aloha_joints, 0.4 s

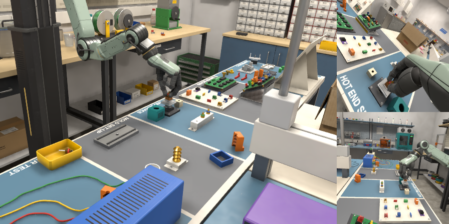R joints 23 19 97 19 -81 -27, 665 -155 968, 5 1 -100, 99 12 5, 5, tips 18 43 149, 31 67 150, 8 67 150, -13 51 68. Torso joints 728. Camera 1037 -1266 1412, -29 86 -41, 94 34 6
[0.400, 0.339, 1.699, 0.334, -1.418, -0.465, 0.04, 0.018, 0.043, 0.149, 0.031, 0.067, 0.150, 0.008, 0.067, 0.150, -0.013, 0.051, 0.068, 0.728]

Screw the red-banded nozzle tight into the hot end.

[0.249, 0.286, 1.779, -0.122, -1.372, 0.173, 0.00, 0.022, 0.058, 0.144, 0.029, 0.059, 0.147, 0.008, 0.061, 0.147, -0.013, 0.052, 0.068, 0.728]
